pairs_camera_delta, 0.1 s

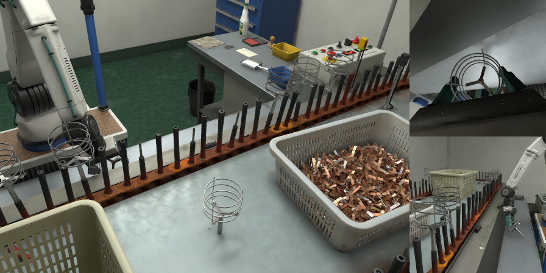R -314 98 1187, 17 52 84, -93 36 -3, 91. Camera 869, 3 -81 -59

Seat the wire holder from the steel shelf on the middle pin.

position x=-1 y=-13 z=-7 rotation rx=+0.1 ry=+0.0 rz=+0.0 grip=-10
